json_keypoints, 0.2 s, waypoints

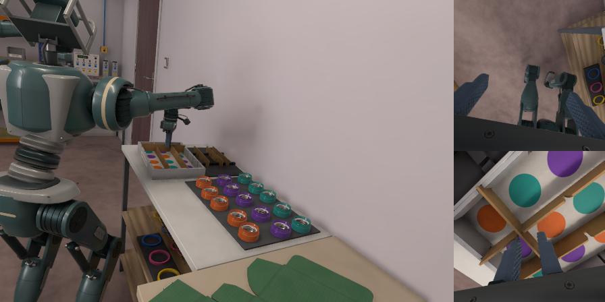R 468 -286 59, -1 1 -100, -100 -10 1, 23. L 359 212 301, 0 0 -100, 0 -100 0, 110. Base. Camera -887 -663 499, 95 6 -30, 11 -98 15
{"right": {"points": [469.7, -287.3, 179.2, 489.7, -284.1, 59.0, 446.7, -288.3, 59.5]}, "left": {"points": [358.9, 212.0, 421.3, 359.0, 146.7, 301.5, 358.9, 276.7, 301.2]}, "base": [0.0, 0.0, 0.000]}

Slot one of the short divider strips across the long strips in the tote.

{"right": {"points": [480.0, -311.1, 189.3, 502.4, -313.5, 69.3, 457.6, -309.4, 69.3]}, "left": {"points": [359.3, 211.0, 421.4, 359.3, 145.9, 301.4, 359.2, 275.9, 301.3]}}
